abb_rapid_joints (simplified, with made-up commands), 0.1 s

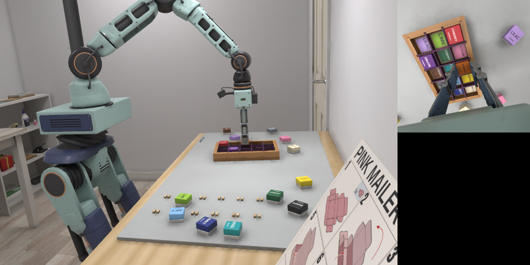R joints -33 51 -21 93 25 42 -7, 541 170 61, 0 1 -100, -12 99 1, 33. Torso joints 423. Base. Camera 706 -1052 401, -26 93 -24, 97 25 -8
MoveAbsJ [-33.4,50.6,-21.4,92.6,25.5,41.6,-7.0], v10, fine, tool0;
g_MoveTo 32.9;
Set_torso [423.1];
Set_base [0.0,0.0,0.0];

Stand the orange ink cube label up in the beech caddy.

MoveAbsJ [-33.3,50.8,-21.4,92.2,25.4,42.0,-6.9], v20, fine, tool0;
g_MoveTo 25.2;
Set_base [0.0,-0.1,0.0];
